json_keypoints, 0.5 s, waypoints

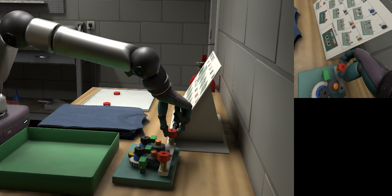R 698 -125 83, 0 0 -100, 71 71 0, 23, tips 14 27 124, 24 65 126, 6 65 125, -10 40 63, -21 39 57. Base. Camera 733 -1094 412, -11 97 -24, 99 11 2
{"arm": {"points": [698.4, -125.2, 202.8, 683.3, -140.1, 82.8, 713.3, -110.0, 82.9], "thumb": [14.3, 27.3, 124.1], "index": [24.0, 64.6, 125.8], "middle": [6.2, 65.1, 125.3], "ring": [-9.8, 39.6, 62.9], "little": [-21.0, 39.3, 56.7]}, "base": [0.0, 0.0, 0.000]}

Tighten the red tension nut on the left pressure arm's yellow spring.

{"arm": {"points": [698.4, -124.4, 203.1, 685.0, -126.7, 83.1, 711.6, -122.8, 83.1], "thumb": [18.6, 51.3, 116.1], "index": [22.2, 51.1, 121.8], "middle": [5.4, 53.3, 120.4], "ring": [-9.8, 39.7, 58.2], "little": [-20.7, 39.6, 52.9]}}
